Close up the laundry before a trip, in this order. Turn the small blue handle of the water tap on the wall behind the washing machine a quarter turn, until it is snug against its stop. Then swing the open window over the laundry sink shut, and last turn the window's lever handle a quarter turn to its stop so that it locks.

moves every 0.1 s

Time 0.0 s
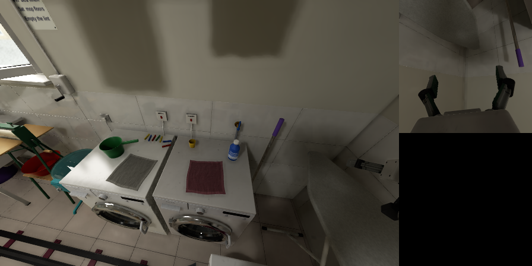C540 R637589310557567548426515566126e511504203 E509540

R500500500500500500460
R496501507497497499460
R490503519493492496460
R482505534487484493460
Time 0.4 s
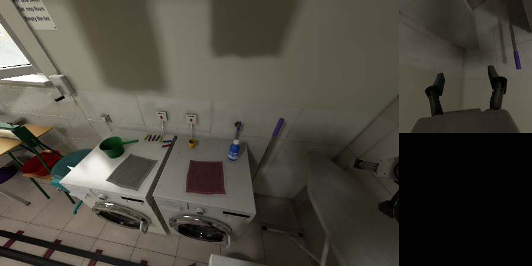C540 R635589313556567548424520562094e512504203 E509540

R475507547481476489460
R470509555476469487460
R468510560473464485472
R467510562472462484500
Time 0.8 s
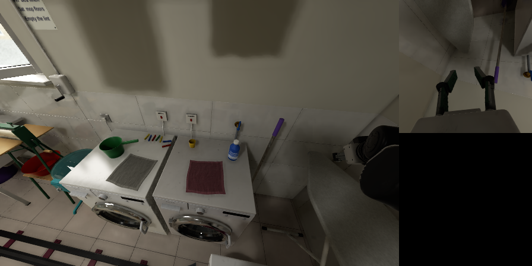C540 R626592330551572548414543526045e526499204 E509540

R466510562473460484500
R466511562474459484500
R466511562474458484500
R467512562475458485500
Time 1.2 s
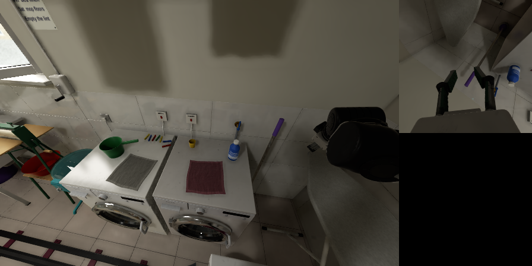C540 R615595350544577546424559474045e540494216 E509540

R467512562476457485500
R467512562477456485500
R467512562479456485500
R467513561480455485500
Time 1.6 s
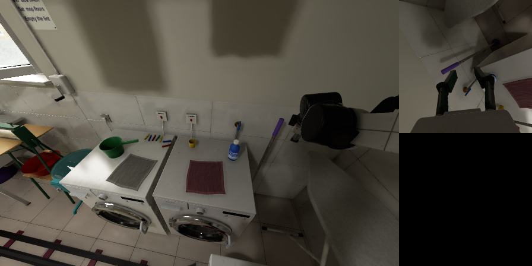C540 R605599369536582545458557430045e549492233 E509540

R467514561481455486500
R467514561481454486500
R468514562482454486500
R468515562483453486500
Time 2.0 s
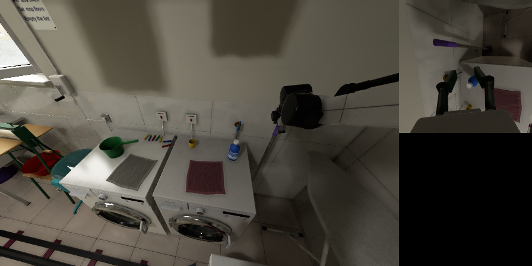C540 R594603389527586543507543410045e553493251 E509540

R468515561485453486500
R468516561486452486500
R468518561487452487500
R469519561488452487500
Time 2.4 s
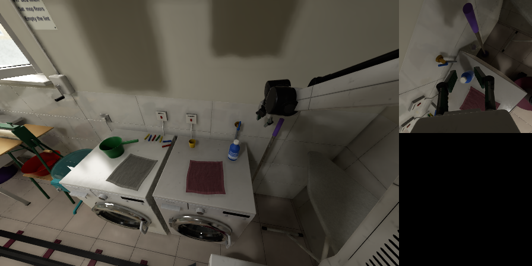C540 R584609408519589541558524422045e555497270 E509540

R470521561489452488500
R471522560491453488500
R472524560492457489500
R474528557494463491500
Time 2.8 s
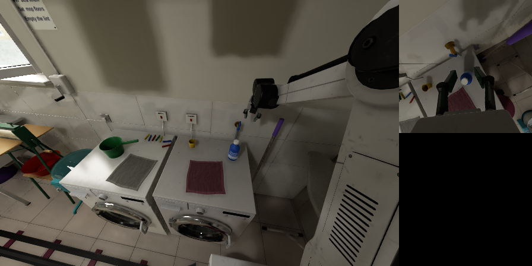C540 R575616427511592538590507458045e556505288 E509540

R478531553495469493500
R483532545497477495500
R488530535498484497500
R493524523499491498500
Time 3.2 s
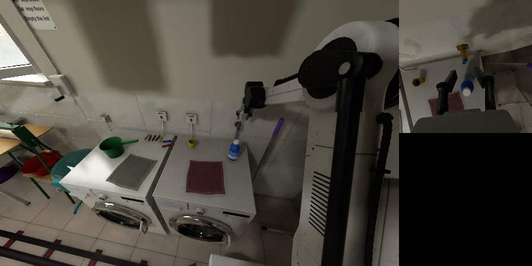C540 R569626441506593537598500482045e556515304 E509540

hold
hold
hold
hold
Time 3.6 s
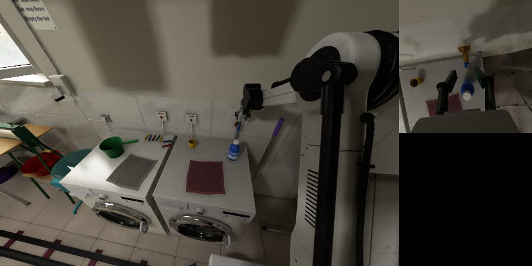C540 R569628444506593537599500484045e556518308 E509540

R501509503500500500487
R502517506
R502526510
R502529511
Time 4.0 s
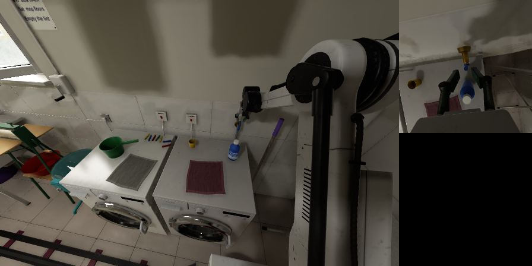C540 R569634445506593537599500484032e556520310 E509540

R502527510
R502523508
R501515506
hold
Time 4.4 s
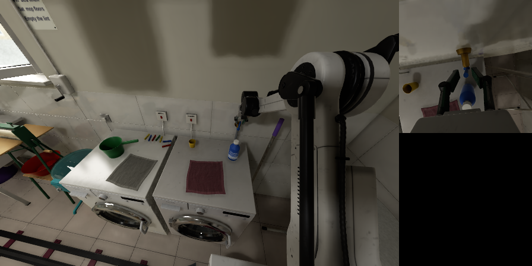C540 R570640448506593537599500484032e557525315 E509540

hold
R500500500500500500468
hold
hold
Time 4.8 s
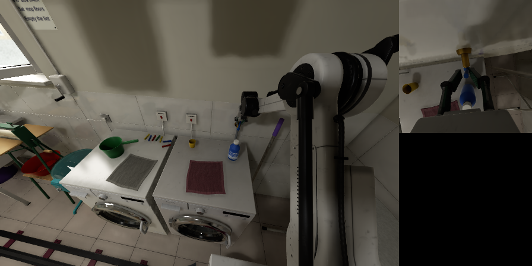C540 R570641448506593537599500484015e557525315 E509540

hold
hold
hold
R498500500
R496500500500500496500
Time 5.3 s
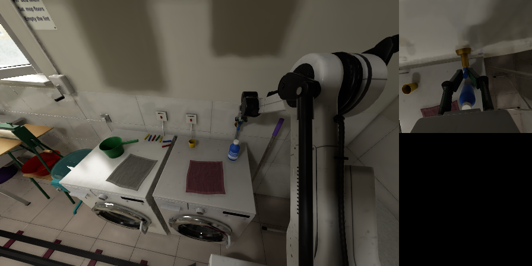C540 R570641448506593537599500484013e557525315 E509540

R493500501499500491500
R488501502498500484500
R484502502497499480500
R481503503496500476500
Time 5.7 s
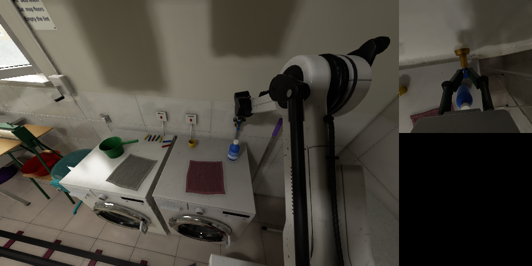C540 R568641449522591534597482484013e552526317 E509540

R480504503496500476500
R479506503496500475500
R479508503496500475500
R480510503496500475500
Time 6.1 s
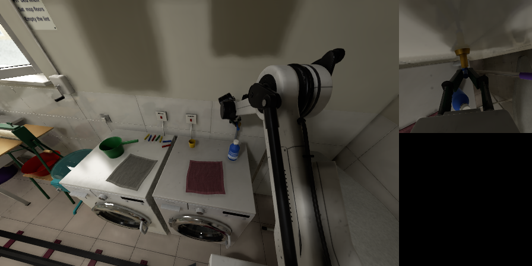C540 R563642449548583530588455485013e544531321 E509540

R480511503496500476500
R482513503496500476500
R483514503495500475500
R484516502495500475500
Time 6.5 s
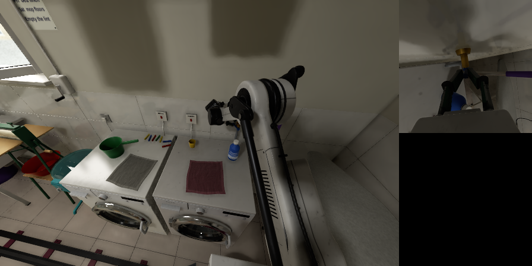C540 R559645450569567527572431488013e535540327 E509540

R485517502495499475500
R487518502496500475500
R488518502496500475500
R490519501496500475500
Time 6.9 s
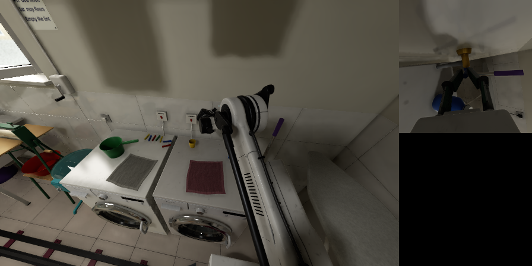C540 R556649451586546524549413492013e527553334 E509540

R491520501496500476500
R493521501495500476500
R495521501495500476500
R496520500496500477500
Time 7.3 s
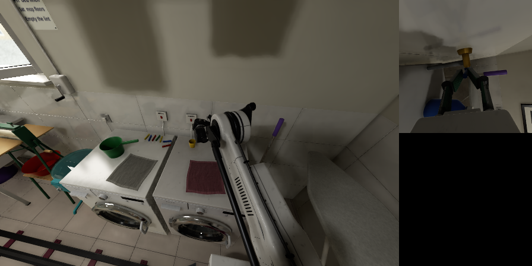C540 R554654451595521523523403496013e522569339 E509540

R498519500496500479500
R499517500497500482500
R500515500497500486500
R500512500498500491500
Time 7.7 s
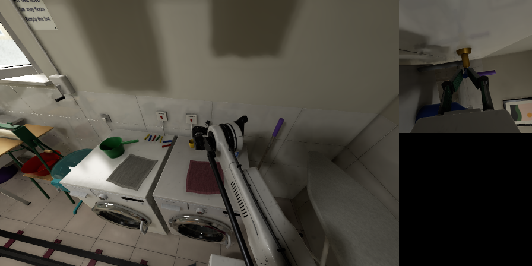C540 R554657451597501522501400499013e520583343 E509540

hold
hold
hold
hold
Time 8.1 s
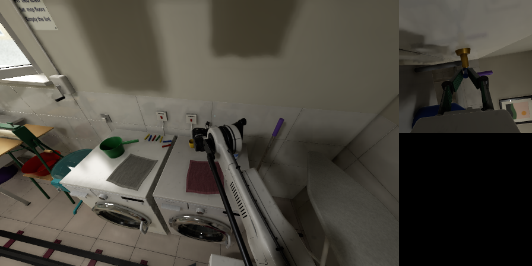C540 R554657451597497523497400500013e520586343 E509540

R500506500500500503522
R500502500500500503527
R500497500
hold
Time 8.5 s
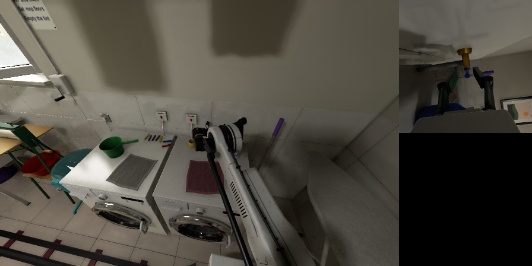C540 R554657451597499523499400500040e520585343 E509540

hold
R498499500500500501520
R489496496500500502500
R480490490501501505500
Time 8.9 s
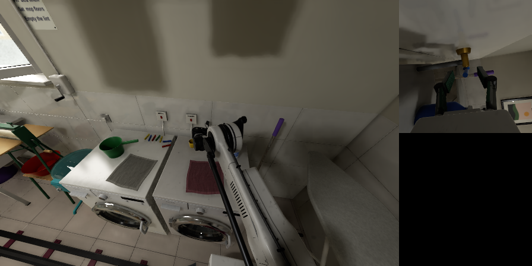C540 R553657450597501523501400500060e520584342 E509540

R477478481502501510500
R482465471504502516500
R497458463506503520500
R511456459507505523500
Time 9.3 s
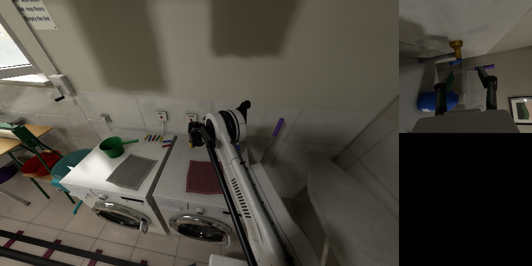C540 R548646441596516521517402495060e518566337 E509540

R525458456508506523500
R535460455509507524500
R543463455509507523500
R548466455509507522500
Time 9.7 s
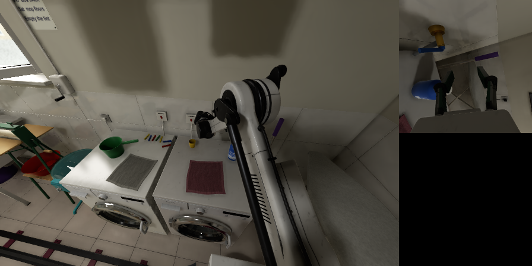C540 R559634428591538517541410484060e526539324 E509540

R551469456508507521500
R552471457508507520500
R554473458508507520500
R556475458508507519500
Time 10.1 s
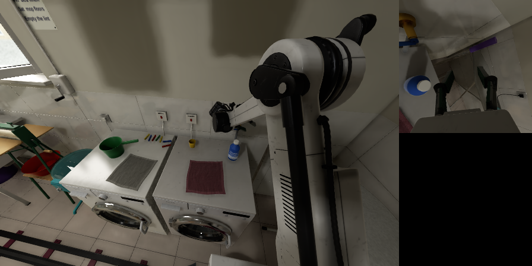C540 R576624414581557515558423473060e538519309 E509540

R557477459508507518500
R558478459508507518500
R558480460508507517500
R559480460508507517500
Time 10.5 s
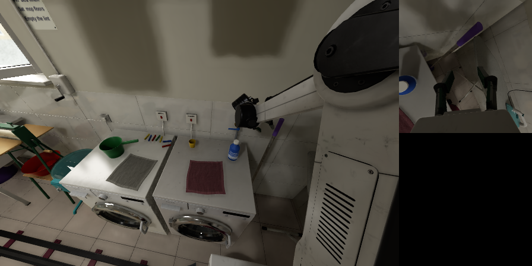C540 R594618401570570515570439462060e549507292 E509540

R559482460508507516500
R560482461507507516500
R560483461507507516500
R561483462507508516500
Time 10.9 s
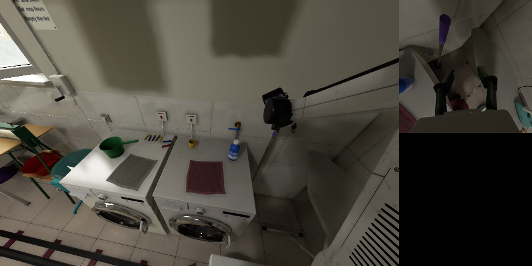C540 R613612389557581516576456452060e557499276 E509540

R561484462507508515500
R562485462508508515500
R562486462508507514500
R562486462507507514500
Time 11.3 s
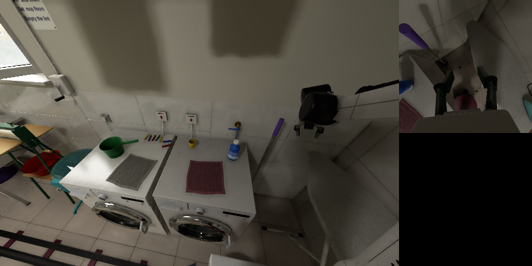C540 R633607377544588518578473443060e561496265 E509540

R562486463507507514500
R562487464507507514500
R560488465507507513500
R556489467506507512500
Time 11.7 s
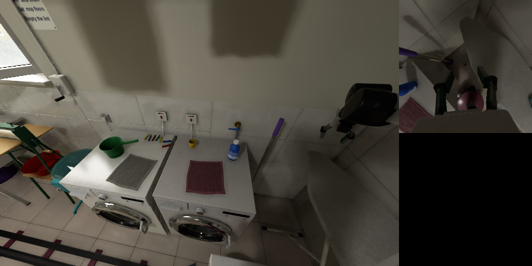C540 R653603366531592522576490436060e565495259 E509540

R548490472505506510500
R539493478504505508500
R526495485502503505500
R514498492501502503500
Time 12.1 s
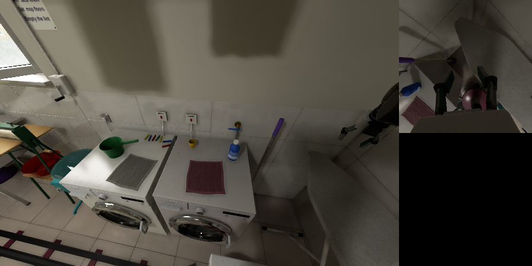C540 R664601359524594525573499432060e569496258 E509540

R505499497
hold
hold
E502498
E516481
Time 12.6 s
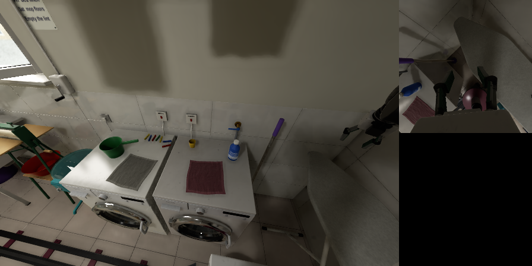C540 R665601358523594525572500431060e570496258 E510540

E540452
E567419
E585398
E587395
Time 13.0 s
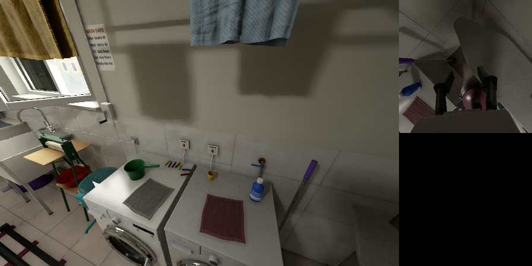C524 R689606317528594519555500417060e574501240 E522525

E571415
E544447
hold
hold
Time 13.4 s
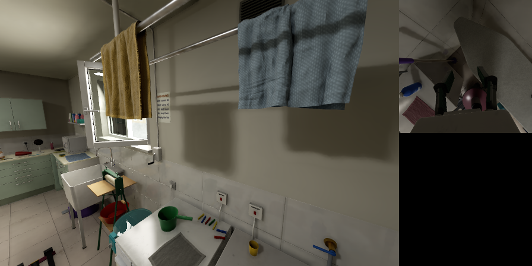C508 R704612268532594511534500406060e574507221 E536508

hold
hold
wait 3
B500503499
B500507499
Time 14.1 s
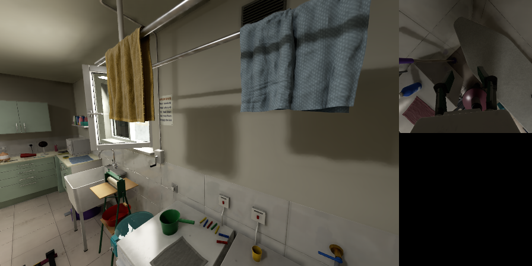C507 R705612266532594511533500406060e574507221 E537507

B500512498
B500517497
B500521496
B500525496
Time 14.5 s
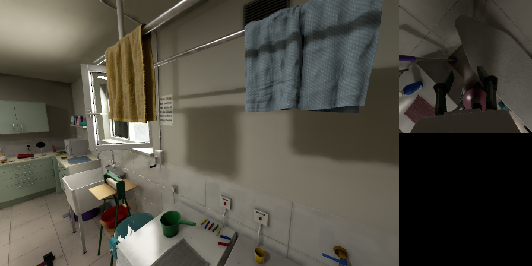C507 R705612266532594511533500406060e574507220 E537507

B500530495
B499534494
B499538493
B499542492
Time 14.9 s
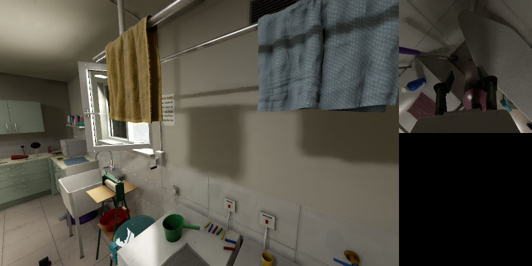C507 R705612266532594511533500406060e574507221 E537507

B499545492
B499549491
B498553491
B497556490
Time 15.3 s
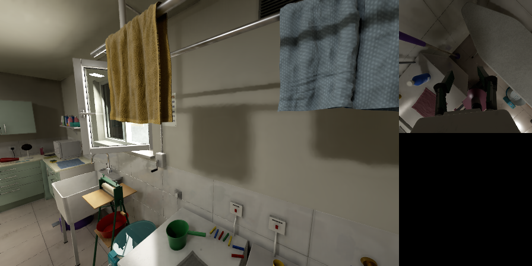C507 R705612266532594511533500406060e574507220 E537507

B497559489
B496562489
B495565489
B495567488
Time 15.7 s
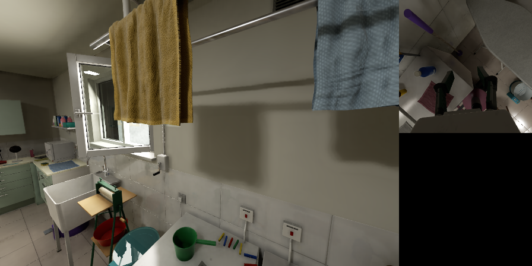C507 R705612266532594511533500406060e574507221 E537507

B494569487
B493570487
B493572487
B492574487
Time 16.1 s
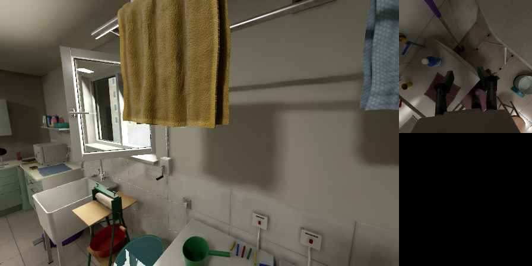C507 R705612266532594511533500406060e574507221 E537507

B490575487
B490576486
B489576486
B488576486
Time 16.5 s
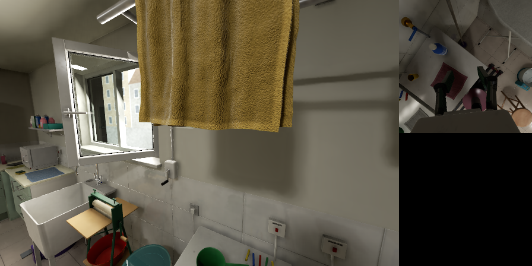C507 R705612266532594511533500406060e574507220 E537507

B488576486
B487576486
B486575487
B485574487
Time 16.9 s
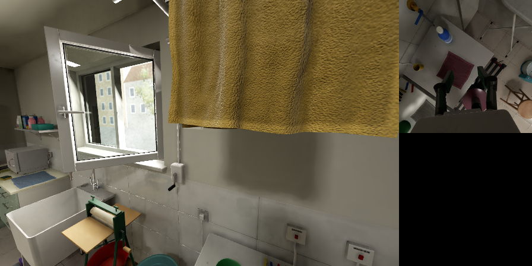C507 R705612266532594511533500406060e574507220 E537507

B484572486
B485571486
B485569487
B483568488
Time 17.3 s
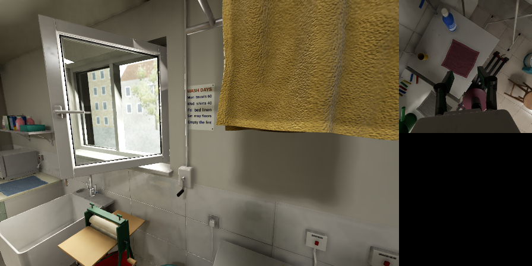C507 R705612266532594511533500406060e574507220 E537507

B483565488
B484563488
B484560489
B484557489
